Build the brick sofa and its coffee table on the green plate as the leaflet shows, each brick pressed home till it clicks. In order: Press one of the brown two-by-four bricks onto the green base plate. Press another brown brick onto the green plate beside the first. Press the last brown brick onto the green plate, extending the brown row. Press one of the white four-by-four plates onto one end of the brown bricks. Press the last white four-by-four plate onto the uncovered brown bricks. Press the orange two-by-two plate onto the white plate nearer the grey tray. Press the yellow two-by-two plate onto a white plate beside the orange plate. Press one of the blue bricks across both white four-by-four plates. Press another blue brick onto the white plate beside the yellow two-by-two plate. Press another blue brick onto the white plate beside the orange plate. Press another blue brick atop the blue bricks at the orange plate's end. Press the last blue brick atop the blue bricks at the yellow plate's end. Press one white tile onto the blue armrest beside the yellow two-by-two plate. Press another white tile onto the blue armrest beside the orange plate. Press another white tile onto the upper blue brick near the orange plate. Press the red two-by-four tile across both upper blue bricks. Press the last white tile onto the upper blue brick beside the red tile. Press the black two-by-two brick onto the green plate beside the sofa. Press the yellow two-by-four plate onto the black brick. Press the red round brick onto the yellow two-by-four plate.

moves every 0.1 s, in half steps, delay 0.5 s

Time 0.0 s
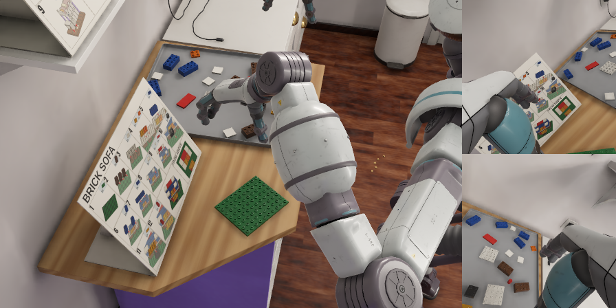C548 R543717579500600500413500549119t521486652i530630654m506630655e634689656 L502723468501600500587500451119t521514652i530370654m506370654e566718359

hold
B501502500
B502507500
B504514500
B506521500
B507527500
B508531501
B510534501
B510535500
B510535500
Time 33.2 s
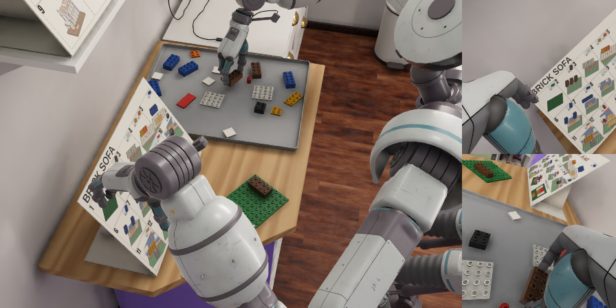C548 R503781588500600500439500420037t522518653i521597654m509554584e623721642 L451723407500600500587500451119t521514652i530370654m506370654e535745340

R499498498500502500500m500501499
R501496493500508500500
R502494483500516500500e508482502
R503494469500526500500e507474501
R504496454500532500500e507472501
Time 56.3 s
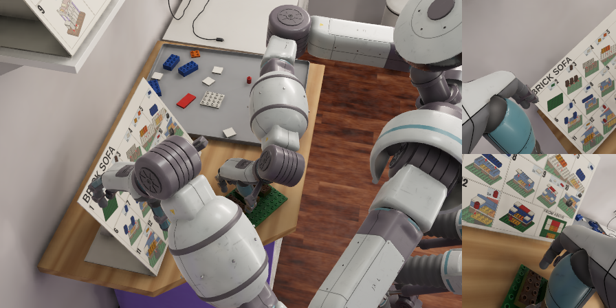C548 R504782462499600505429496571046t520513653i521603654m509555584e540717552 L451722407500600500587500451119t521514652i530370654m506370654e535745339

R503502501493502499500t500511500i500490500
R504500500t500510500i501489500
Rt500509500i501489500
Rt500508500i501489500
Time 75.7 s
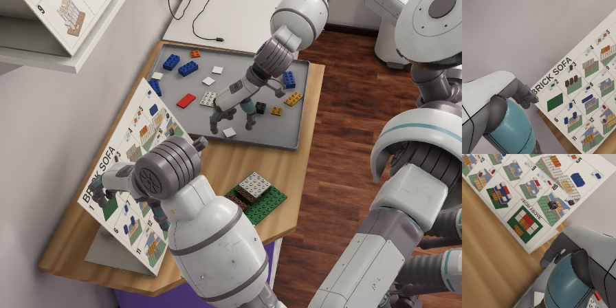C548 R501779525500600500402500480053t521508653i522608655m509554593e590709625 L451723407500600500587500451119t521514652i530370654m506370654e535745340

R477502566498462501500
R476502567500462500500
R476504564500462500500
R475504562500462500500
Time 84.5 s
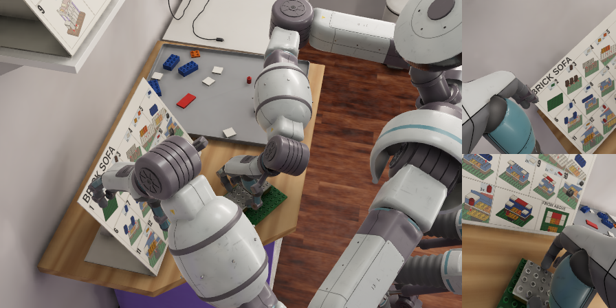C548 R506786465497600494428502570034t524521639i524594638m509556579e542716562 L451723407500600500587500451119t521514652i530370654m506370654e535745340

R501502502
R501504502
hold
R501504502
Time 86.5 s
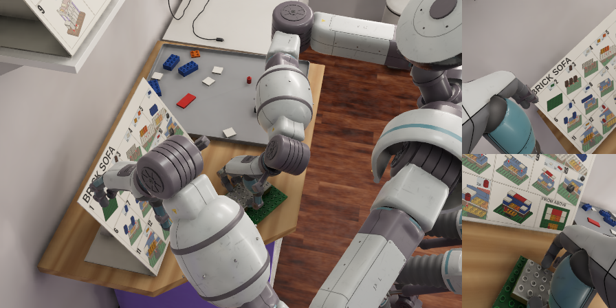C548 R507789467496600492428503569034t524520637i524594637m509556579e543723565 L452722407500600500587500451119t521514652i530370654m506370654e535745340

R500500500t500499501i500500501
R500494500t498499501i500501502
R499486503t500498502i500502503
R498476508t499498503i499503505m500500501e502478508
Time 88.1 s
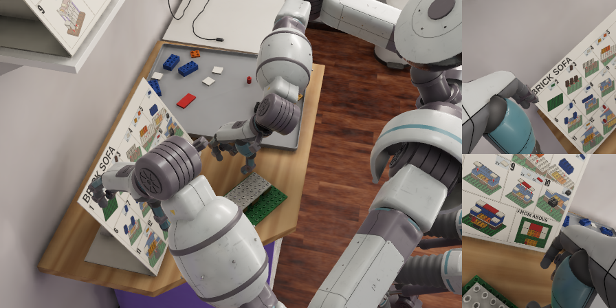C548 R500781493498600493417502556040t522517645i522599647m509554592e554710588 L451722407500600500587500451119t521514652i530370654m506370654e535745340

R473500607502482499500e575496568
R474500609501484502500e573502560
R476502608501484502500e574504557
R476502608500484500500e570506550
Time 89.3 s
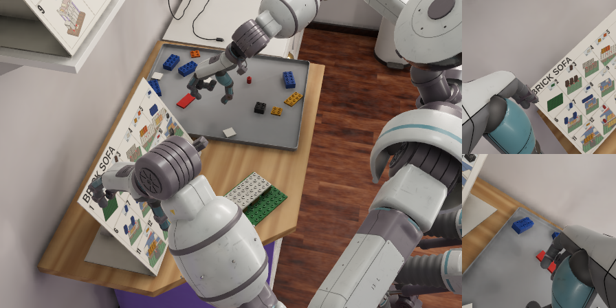C548 R485781560500600496403501523040t522517645i522599647m509555593e597714630 L451723407500600500587500451119t521514652i530370654m506370654e535745340

R474500609501484502500
R475500606501482502500
R477504605503482501500
R475502602503484501500
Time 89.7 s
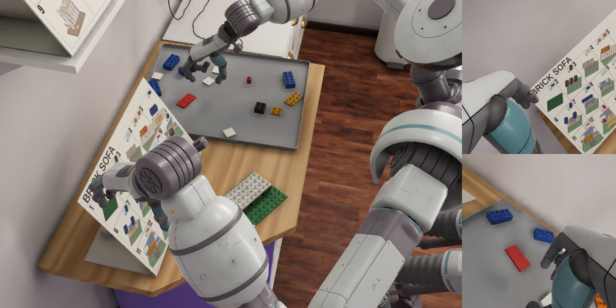C548 R480781583501600497401501511040t522517645i522599647m509555593e606715635 L451723407500600500587500451119t521514652i530370654m506370654e535745340

R477502593501484502500e492516498
R482510581501484502500e486516496
R484512566504484503500
R487516551504486503500
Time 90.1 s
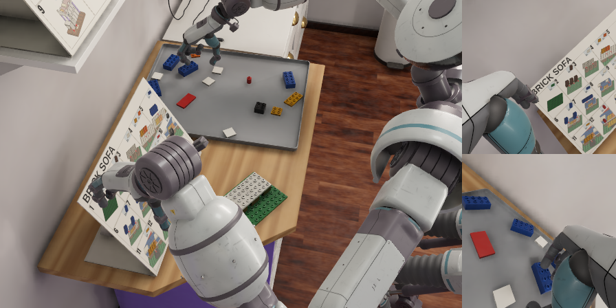C548 R475781605501600498400501498040t522517645i522599647m509555593e610717637 L452722407500600500587500451119t521514652i530370654m506370654e535745340

R493522532503490501500
R496524518502494499500
R497518506501496502500
R499512503
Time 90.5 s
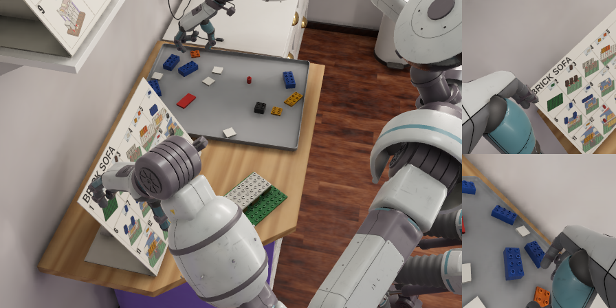C548 R470783624501600499401500486040t522517645i522599647m509555593e609721636 L451723407500600500587500451119t521514652i530370654m506370654e535745340

R500504500500500500500
R500500500
hold
hold
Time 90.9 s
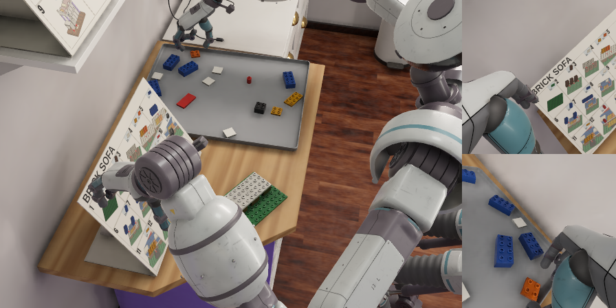C548 R469787630500600500402500479040t522517645i522599647m509555593e606725635 L451722407500600500587500451119t521514652i530370654m506370654e535745340

R500506500t502503494i501496494
R500510500t502505492i501495492
R502514499t502505492i501496492
R500512500t501505493i501496494
R501512502t501504495i501496496
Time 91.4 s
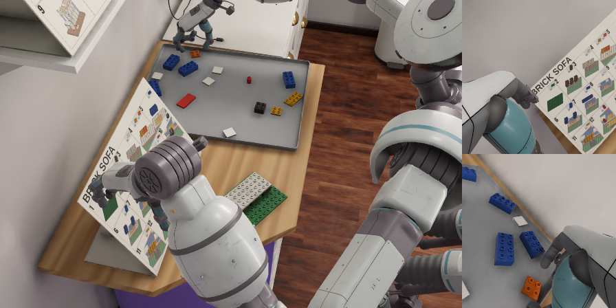C548 R469788630500600500402500479040t522517645i522599647m509555593e606727635 L451722407500600500587500451119t521514652i530370654m506370654e535745340

R500508500t500503497i501496498
R502506499t500502499i500496499
R502504499t500502500i501495500
Rt500502500i500495500
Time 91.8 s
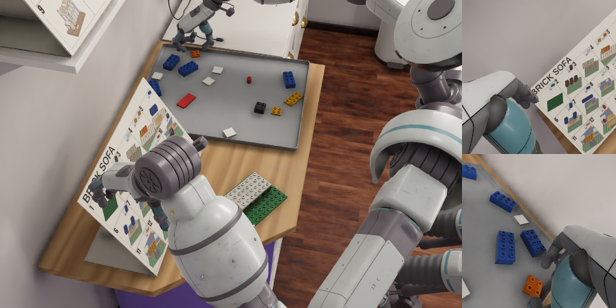C548 R469789630500600500402500479032t524521638i524594639m509555593e606727635 L451722407500600500587500451119t521514652i530370654m506370654e535745340

R500504500t500504500i500495500
R500506500t500505500i500495500
R500508500i500495500
R500506500t500503500i501495500
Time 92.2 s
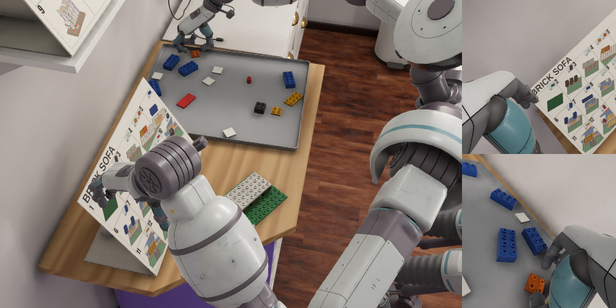C548 R469791630500600500402500479026t524526633i525590635m509555593e606728635 L451723407500600500587500451119t521514652i530370654m506370654e535745340

R500504500t500503500i501495500
R500502500t500503500i501495500
Rt500504500i500495500
Rt500504500i500495500
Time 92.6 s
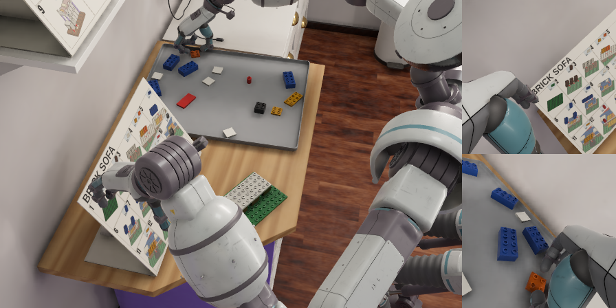C548 R469792630500600500402500479019t524529633i526583635m509555593e606729635 L451722407500600500587500451119t521514652i530370654m506370654e535745340

Rt500504500i500495500
Rt500504500i501495500
Rt500500499i500499499
Rt500503498i501497498m500500498
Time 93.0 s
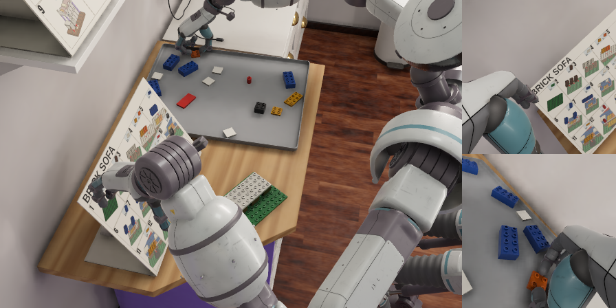C548 R469793630500600500402500479012t524533634i527577635m509555593e606729635 L451722407500600500587500451119t521514652i530370654m506370654e535745340

Rt501504497i501496497m500499496
R500496500t500504498
R500488500i500496499m500500496
R500478500t500503499m500500496e503482501
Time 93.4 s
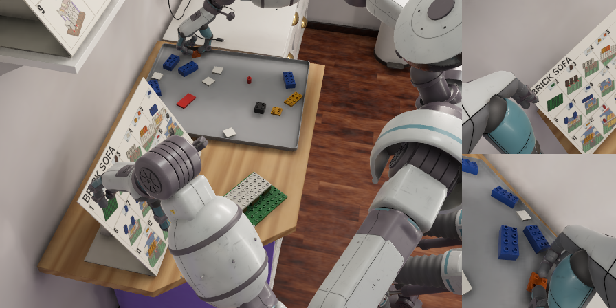C548 R469793630500600500402500479007t524536634i527573636m509555593e606729635 L451722407500600500587500451119t521514652i530370654m506370654e535745340

R500472500m500500496
R500468500i501496498m500500497
R500470500
R498474501
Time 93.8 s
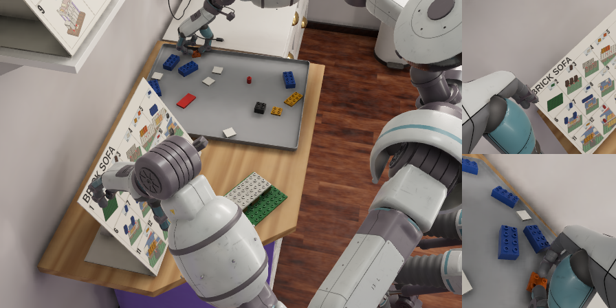C548 R469793630500600500402500479007t524536633i527573636m509554589e606729635 L451723407500600500587500451119t521514652i530370654m506370654e535745340

R500482500
R500492500
hold
hold
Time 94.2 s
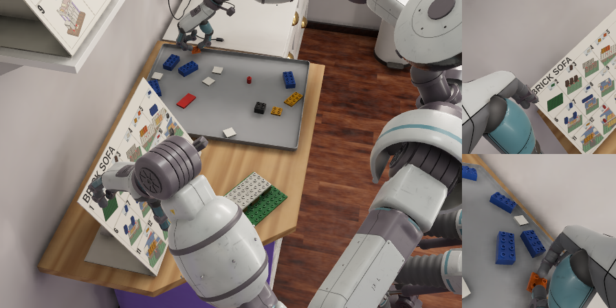C548 R469788630500600500402500479007t524536634i527573636m509554585e606726635 L451722407500600500587500451119t521514652i530370654m506370654e535745340

hold
hold
R503496494500504500500
R506494485500508500500
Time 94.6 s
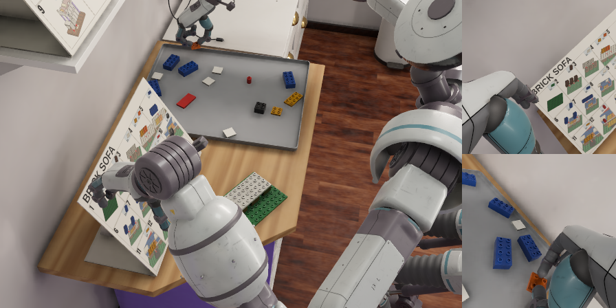C548 R469784630500600500402500479007t524536634i527573636m509554584e607725635 L451723407500600500587500451119t521514652i530370654m506370654e535745340

R511494471501512502500
R514496455501514502500
R518494439500516500500i501495497e516474507
R522496428500516500500t501504499m500501498e517470506
R526496416500514500500i501494497m500501497
R529498405500514500500t500506498
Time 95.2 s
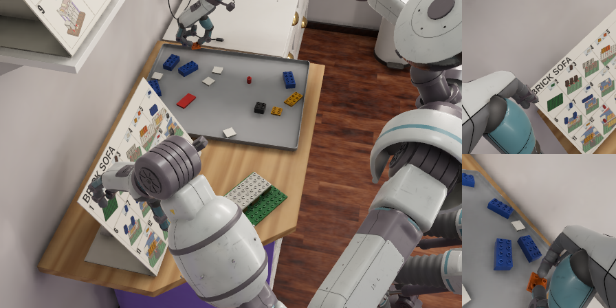C548 R470783629500600500402500482007t524536634i527573636m509554584e607724636 L451723407500600500587500451119t521514652i530370654m506370654e535745340

R533498399500516500500i501494497m500501497
R534496394498516501500t500507497e496484497
R534494394498514501500e494484497
R534494394500514500500m500500499e482490492
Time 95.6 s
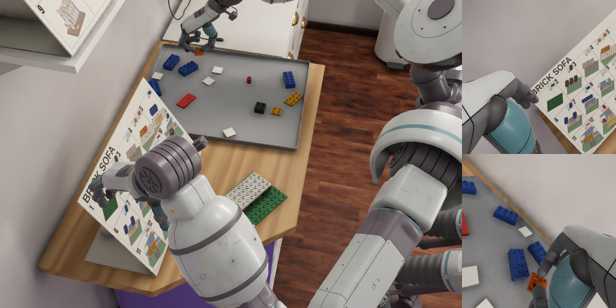C548 R473782617499600501400499493007t524536634i527573636m509554584e611719637 L451723407501600500587500451119t521514652i530370654m506370654e535745340

R534496394499516498500e473494488
R531496393499516498500e466492485
R532496395500516500500e459492480
R534496394500516500500e451492475
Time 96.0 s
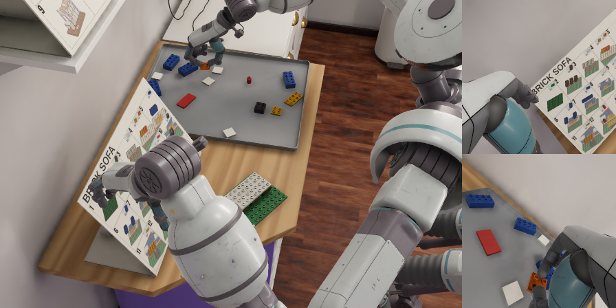C548 R479782596498600501400498504008t524536634i527573636m509556580e613716638 L451723407501600500587500451119t521514652i530370654m506370654e535745340

R534496394500514500500e447488470
R534496394501514497500
R531496393502514499500
R533498392500516500500e427494452
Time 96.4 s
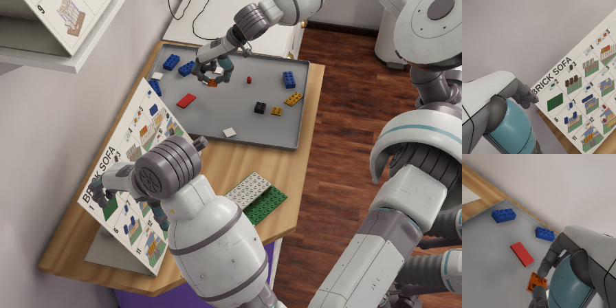C548 R486781574498600500401498515008t524536634i527573636m509556579e608714636 L451722407501600500587500451119t521514652i530370654m506370654e535745340

R534496394500516500500e423492445
R532496395502516499500e420492439
R532498395502514499500e418494432
R533496392500514500500e419494426
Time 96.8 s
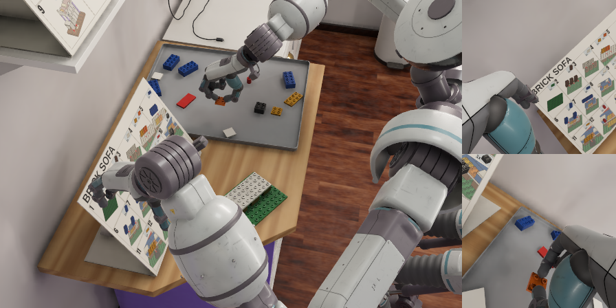C548 R493780552497600501404497526008t524536634i527573636m509556579e598712630 L451722407500600500587500451119t521514652i530370654m506370654e535745340

R534500394499516498500e419498417
R531500393502516499500e417496406
R532502395502516499500e421504404
R532500395502514499500e426506402
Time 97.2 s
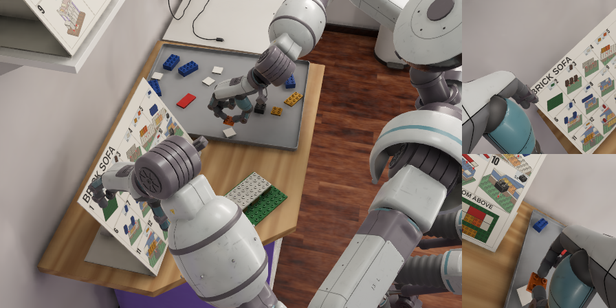C548 R500779530497600501407497538008t524536634i527573636m509556579e582712620 L451723407501600500587499451119t521514652i530370654m506370654e535745339

R532502402502514499500e434488395
R528500411502516499500e443484399
R525502422500516500500e454494411
R524506432500516500500
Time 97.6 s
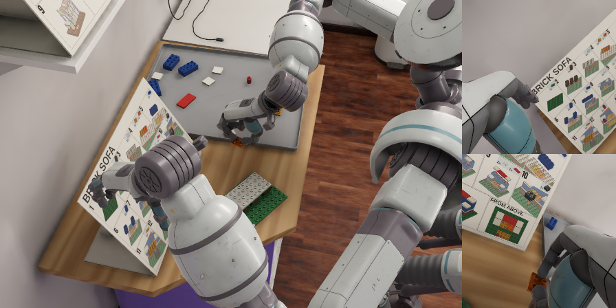C548 R507779508497600501412496548008t524536634i527573636m509556579e566711603 L451722407501600500587499451119t521514652i530370654m506370654e535745340

R517510445500516500500
R512516456502514499500
R508518473502514499500
R505516484500512500500t501506497
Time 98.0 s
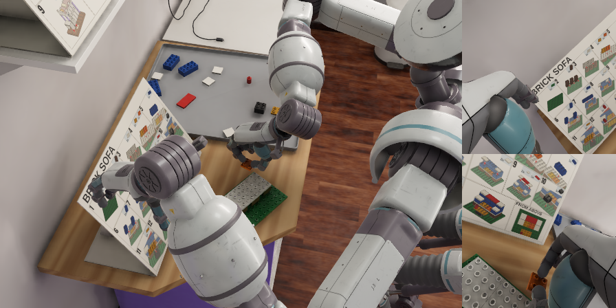C548 R513779487497600502418496557008t524536634i527573636m509556579e552709583 L451722407501600500587499451119t521514652i530370654m506370654e535745340

R502514492500510500500t501505498i501495498
R501510497500508500500t501504498i501497498m500500501
R500508500m500499502
Rm500499503
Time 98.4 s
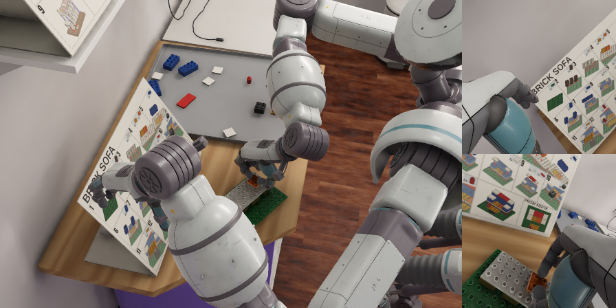C548 R517781475497600503425496566008t524536634i527573636m509556579e545713568 L451723407501600500587499451119t521514652i530370654m506370654e535745340

Rm500499503
hold
hold
R500502500499500498500
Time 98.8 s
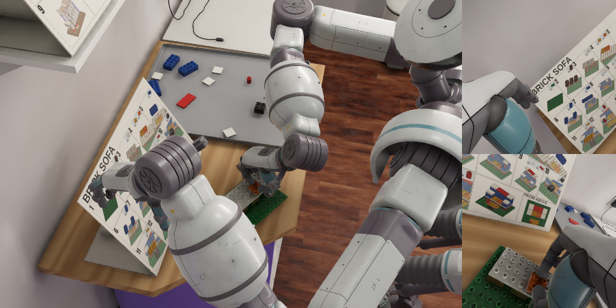C548 R517784473497600503431496572008t524536634i527573636m509556579e543716563 L451722407500600500587500451119t521514652i530370654m506370654e535745340

R500504500496500497500
R500504500496500497500
R500504500
R500504500
R501504502
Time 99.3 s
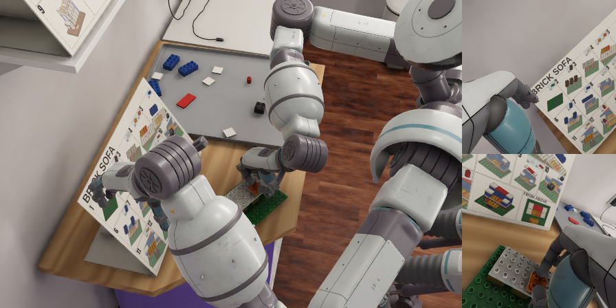C548 R517785473497600503431496572007t525536634i527573636m509555583e543716563 L451722407500600500587500451119t521514652i530370654m506370654e535745340

hold
R499502503
hold
hold
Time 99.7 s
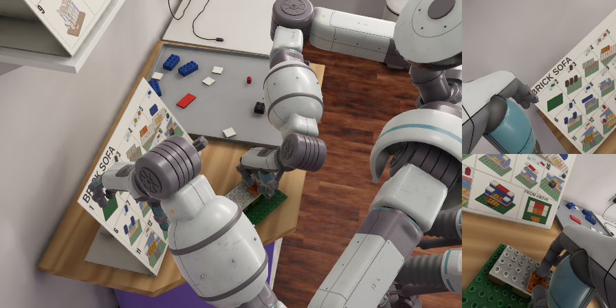C548 R517785473499600501431498572007t525536634i527573636m509555583e543717564 L451723407500600500587500451119t521514652i530370654m506370654e535745340

hold
R500506500
R500512500
R500518500t500503499i500496498m500500501e499502498
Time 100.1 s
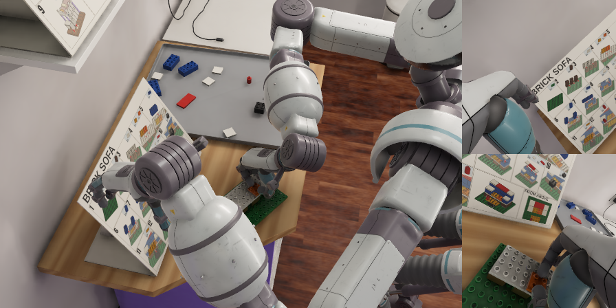C548 R517786473499600501431498572007t525536634i527573636m509555583e543718565 L451722407500600500587500451119t521514652i530370654m506370654e535745340

R500522500t500504499i501495498
R500520500i501494498m500500499
R500522500t500505499m500501497
Rt500506499
Ri501492498m500501497
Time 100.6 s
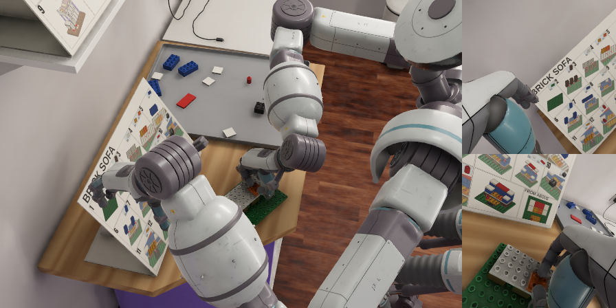C548 R517786473498600501431498572007t525536633i527574635m509555583e543718565 L452722407500600500587500451119t521514652i530370654m506370654e535745340

R498522501
hold
Rt500505499i501494499
R500512500t500502500i500498500
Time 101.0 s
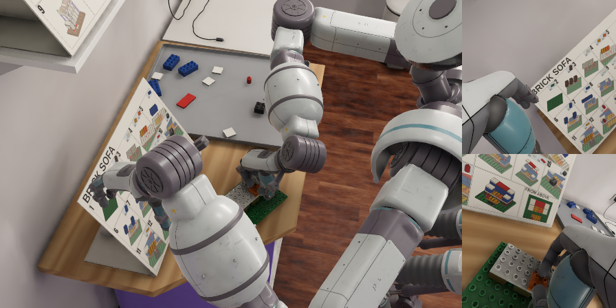C548 R517787473498600501431498572008t525536633i527574634m509555582e543718565 L452722407500600500587500451119t521514652i530370654m506370654e535745340

R500504500t500499500i500501500m500500501
R500502500
R500500500t500498500
R500496500t500498500i500502500
R500492500t500496500i499504500
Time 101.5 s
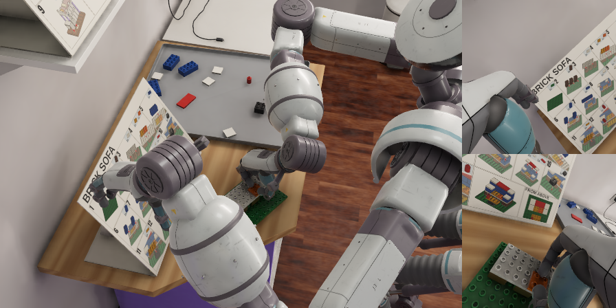C548 R517787473498600501431498572008t525536633i527574634m509556579e543718565 L452722407500600500587500451119t521514652i530370654m506370654e535745340

R500488500t500494501i499509501m500499505
R500488500t500492501i498512501m500498509
Rt500495501m500498509
Rt500498500m500500507
